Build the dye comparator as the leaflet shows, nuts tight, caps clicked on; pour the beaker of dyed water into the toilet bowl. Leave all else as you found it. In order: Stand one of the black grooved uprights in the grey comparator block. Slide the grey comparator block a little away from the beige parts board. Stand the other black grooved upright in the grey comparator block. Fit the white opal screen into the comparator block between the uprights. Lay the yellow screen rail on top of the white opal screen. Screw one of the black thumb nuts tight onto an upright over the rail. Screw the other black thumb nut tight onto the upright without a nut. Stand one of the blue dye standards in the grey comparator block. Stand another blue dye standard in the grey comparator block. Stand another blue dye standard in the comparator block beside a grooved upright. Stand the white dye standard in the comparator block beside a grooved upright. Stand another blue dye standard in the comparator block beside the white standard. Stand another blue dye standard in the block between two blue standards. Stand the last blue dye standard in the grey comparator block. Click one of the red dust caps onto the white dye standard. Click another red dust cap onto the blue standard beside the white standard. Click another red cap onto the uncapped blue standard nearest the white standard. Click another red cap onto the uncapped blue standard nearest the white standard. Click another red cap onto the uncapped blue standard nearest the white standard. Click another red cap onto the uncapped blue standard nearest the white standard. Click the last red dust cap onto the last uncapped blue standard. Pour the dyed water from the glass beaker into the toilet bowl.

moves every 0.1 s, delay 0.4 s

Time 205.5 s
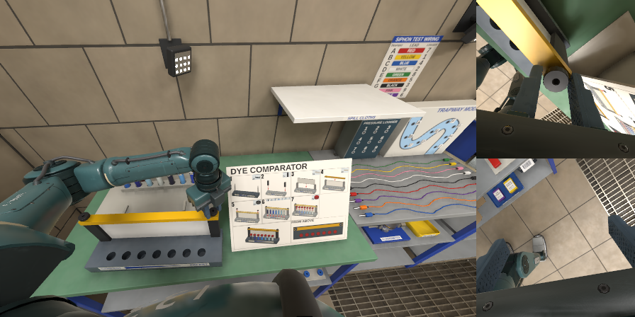C540 R601645250509594533597500474110e602565162 L481616326500600500568500573026e408568311 E515540

L499500500500548500500
L499500500499560500500
L499500500499561500500
L499500500499562500500
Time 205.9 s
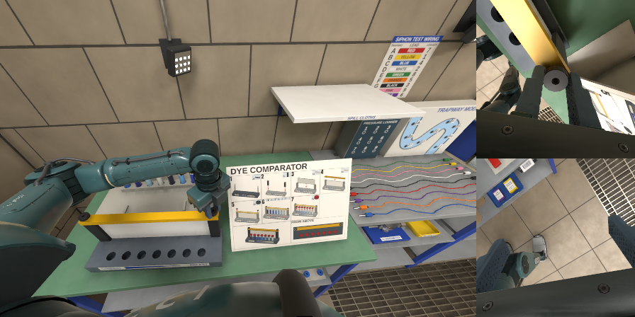C540 R601645250509594533597500474110e602565162 L481616326500600500568500574025e408569311 E515540

L499500500500563500500
L499500500499563500500e499490503
L499500500499562500500
L499500500499562500500
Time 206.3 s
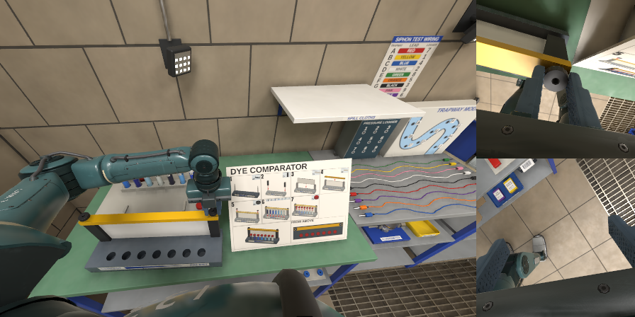C540 R601645250509594533597500474110e602565162 L481616326500600500600500499025e407566312 E515540

L499500500500563500500
L499500500499562500500
L499500500499562501500e500491503
L499500500500562501500
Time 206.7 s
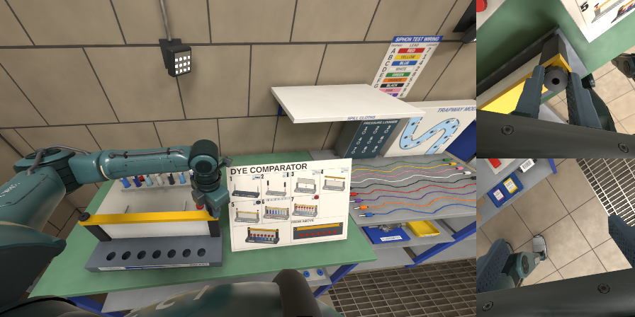C540 R601645250509594533597500474110e602565162 L481616326500600500562500421025e407562313 E515540

L499500500499563501500
L499500500499563501500
L499500500499562501500
L499500500499562500500
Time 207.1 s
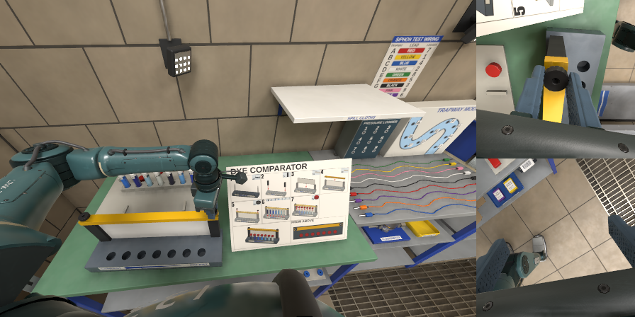C540 R601645250509594533597500474110e602565162 L481616326501600500489500401025e407560314 E515540

L499500500499563501500e499492502
L499500500499562501500
L499501500500562501500
L499501500500562501500
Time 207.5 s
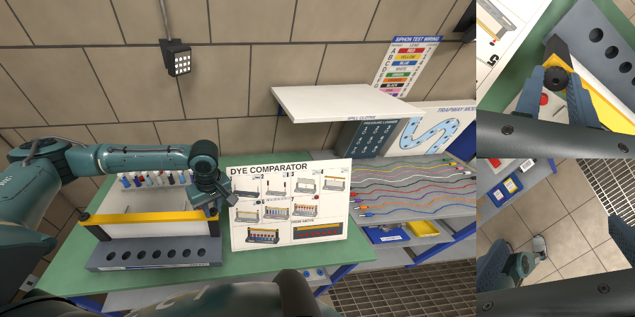C540 R601645250509594533597500474110e602565162 L481616326501600500416501446025e407557314 E515540

L498501500499559501500
L498501500499538501500
hold
L498500500500502500500
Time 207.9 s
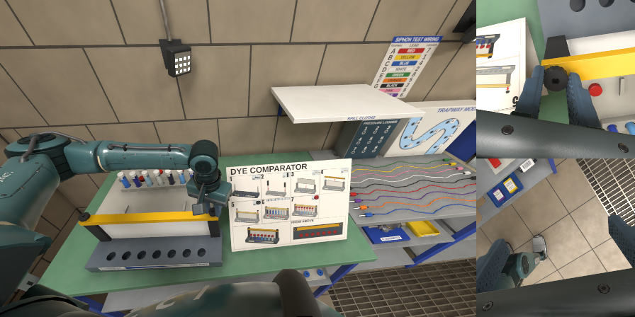C540 R601645250509594533597500474110e602565162 L481616326501600500409501542025e407555315 E515540

hold
hold
L498500500500500501510
hold
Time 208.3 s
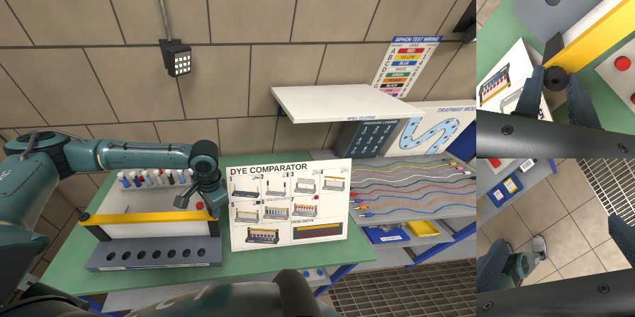C540 R601645250509594533597500474110e602565162 L481616326500600500437500578025e407554315 E515540

hold
hold
L501500500500495500500
L501500500500475500500e501499501
L500501500500453500500
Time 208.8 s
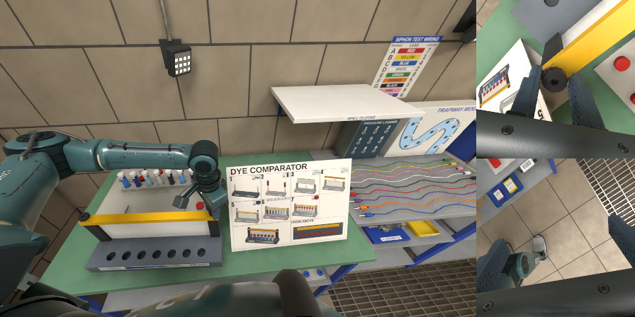C540 R601645250509594533597500474110e602565162 L481616326500600500437500578035e407554315 E515540

L500500500501440500500
L500500500501438500500
L501500500501438500500
L501500500501438500500
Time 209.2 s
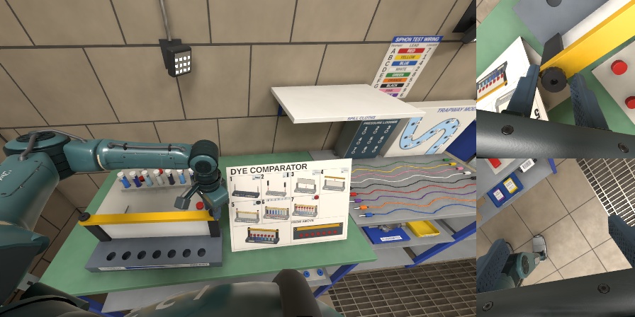C540 R601645250509594533597500474110e602565162 L481616326500600500427500568035e407554315 E515540

L500500500501437500500e500503499
L500500500501437500500
L500500500501437500500
L500501499500438500500
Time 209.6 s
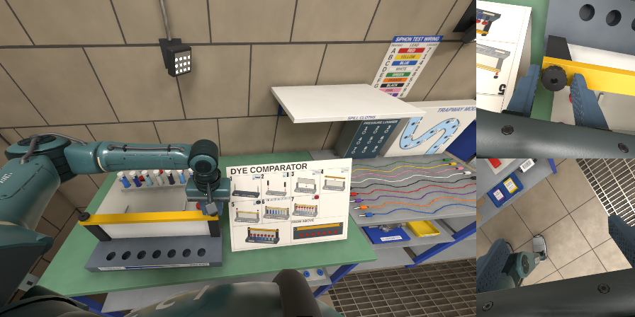C540 R601645250509594533597500474110e602565162 L481616326500600500401500489035e407556315 E515540

L500500500500438499500
L500500500501438500500e500504499
L500500500501437500500
L501500500501438500500
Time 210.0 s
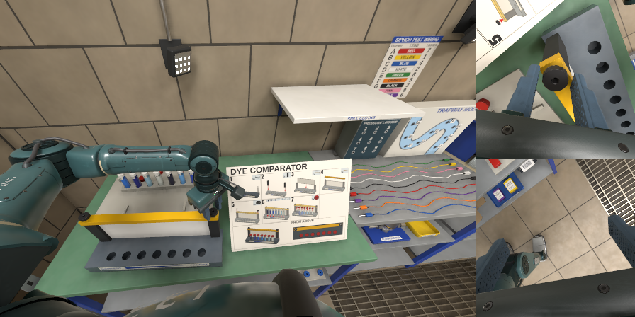C540 R601645250509594533597500474110e602565162 L481616326500600500447500415035e407558314 E515540

L500500500500438500500
L500500500500438500500
L500500500501438500500e500504499
L500500500501438500500
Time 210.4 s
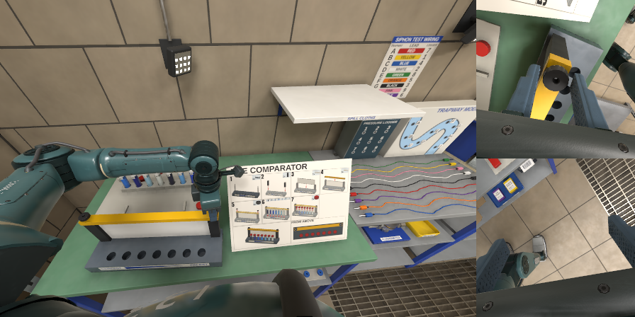C540 R601645250509594533597500474110e602565162 L481616326500600501532501405035e407561313 E515540

L500499500501437500500
L500500500500437499500
L500501500500438500500
L500500500501442500465
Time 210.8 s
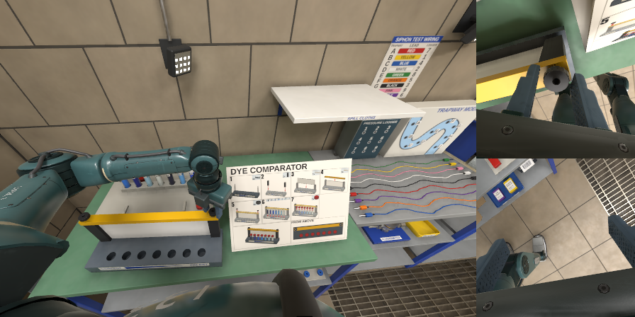C540 R601645250509594533597500474110e602565162 L481616326499600500594501465035e407564313 E515540

L501500499501463500500
L500500500500485500500
hold
L500500500500504500500
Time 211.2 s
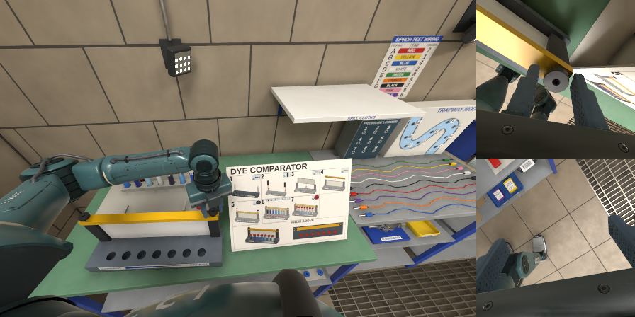C540 R601645250509594533597500474110e602565162 L481616326500600500586500552035e408567311 E515540

L500500500500525500500e499494502
L500500500500548500500
L500501500499560500500
L500501500499562500500
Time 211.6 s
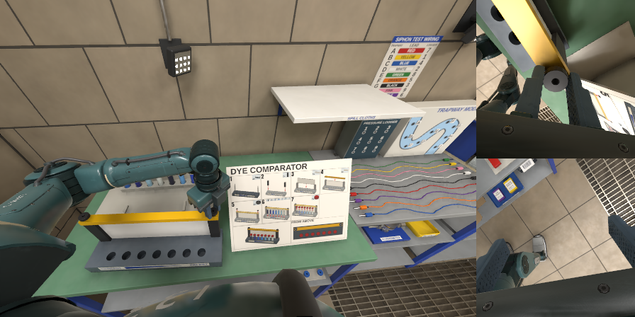C540 R601645250509594533597500474110e602565162 L481616326500600500564500577025e408569311 E515540

L499501500499562500500e499490503
L499501500499562501500
L499501500499563501500
L499501500500563501500
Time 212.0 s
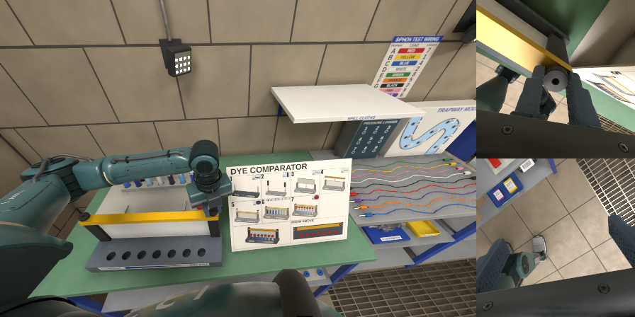C540 R601645250509594533597500474110e602565162 L481616326500600500595500532025e408567312 E515540

L499501500500562500500
L499501500499562500500
L499501500499562501500e500491503
L499501500499563501500
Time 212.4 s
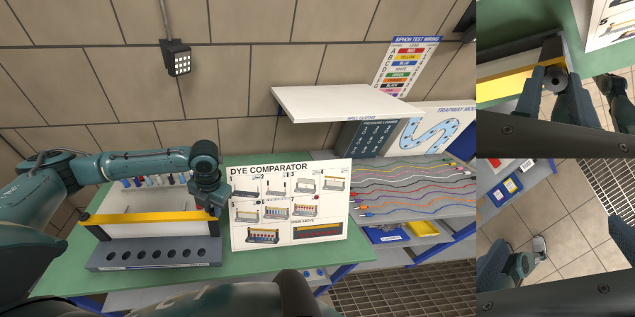C540 R601645250509594533597500474110e602565162 L481616326500600500584500446025e407563313 E515540

L499501500500562500500
L499501500499562500500
L499501500499562500500
L499501500499563501500
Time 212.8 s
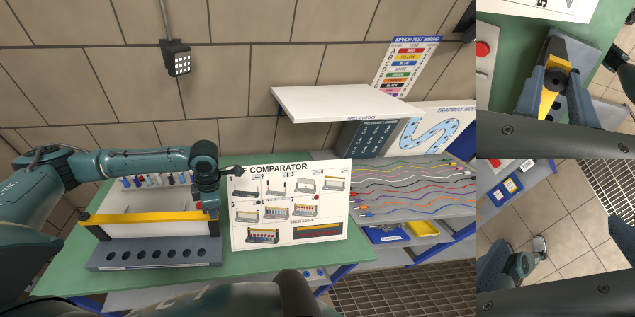C540 R601645250509594533597500474110e602565162 L481616326500600500511500401025e407560314 E515540

L499501500500563501500e499493502
L499501500499562501500
L499501500499562501500
L499501500499563500500
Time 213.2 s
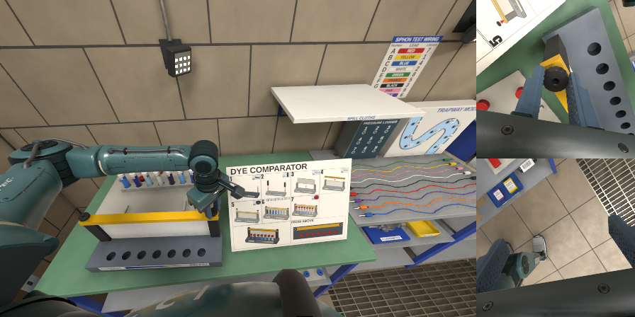C540 R601645250509594533597500474110e602565162 L481616326501600500438500422025e407558314 E515540

L499501500499563500500e501492502
L499501500499558501500
L499501500500537500500
L499501500500515500500
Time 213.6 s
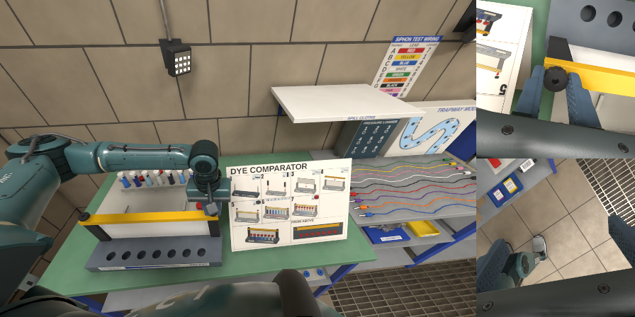C540 R601645250509594533597500474110e602565162 L481616326500600500401500510025e407555315 E515540

hold
hold
L499501500500500501510
hold
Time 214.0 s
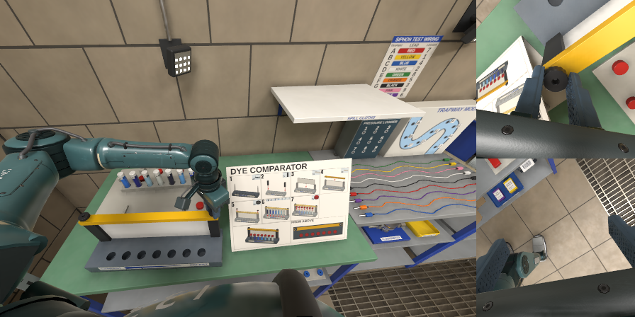C540 R601645250509594533597500474110e602565162 L481616326500600500435500576025e407553316 E515540

hold
hold
L500499500500496499500
L500500500500475499500
